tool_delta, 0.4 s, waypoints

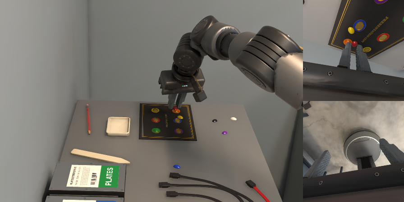R 800 565 1025, 0 100 0, 99 0 -15, 110. L 87 588 1235, -12 89 44, -96 1 -26, 13. Camera 629, 2 43 90, 100 -4 0

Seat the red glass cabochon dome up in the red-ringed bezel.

R501500500 L518557507512500526499
